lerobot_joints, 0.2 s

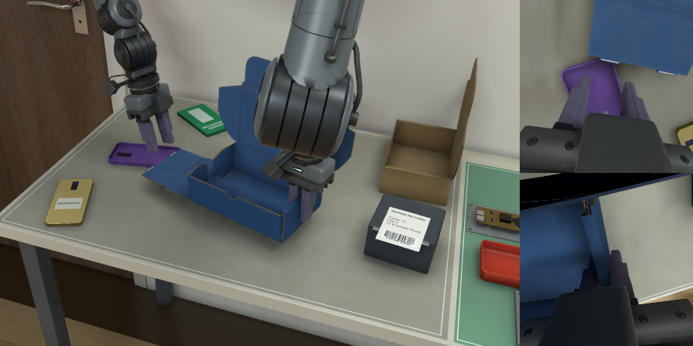R joints -23 8 -40 89 21 -65 7, 172 -73 866, 0 0 -100, 23 -97 0, 13. L joints 5 60 -85 92 -7 -18 16, 120 310 856, 6 -24 -97, -97 -25 1, 40. Torso joints 728. Base. Camera -483 -639 1540, 57 59 -57, 73 -68 3
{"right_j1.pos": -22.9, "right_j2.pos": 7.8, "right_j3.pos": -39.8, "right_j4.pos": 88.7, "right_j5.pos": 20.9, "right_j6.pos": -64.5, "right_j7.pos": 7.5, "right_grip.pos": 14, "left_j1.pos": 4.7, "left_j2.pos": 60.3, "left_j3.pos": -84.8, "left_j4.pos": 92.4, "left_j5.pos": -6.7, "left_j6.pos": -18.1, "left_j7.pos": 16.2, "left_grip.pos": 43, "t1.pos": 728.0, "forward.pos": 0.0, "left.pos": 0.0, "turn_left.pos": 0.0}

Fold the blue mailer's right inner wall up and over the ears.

{"right_j1.pos": -23.1, "right_j2.pos": 7.8, "right_j3.pos": -39.7, "right_j4.pos": 88.9, "right_j5.pos": 20.8, "right_j6.pos": -64.5, "right_j7.pos": 7.5, "right_grip.pos": 10, "left_j1.pos": 4.7, "left_j2.pos": 60.3, "left_j3.pos": -84.8, "left_j4.pos": 92.4, "left_j5.pos": -6.7, "left_j6.pos": -18.1, "left_j7.pos": 16.2, "left_grip.pos": 43, "t1.pos": 728.0, "forward.pos": 14.8, "left.pos": -0.6, "turn_left.pos": -6.0}
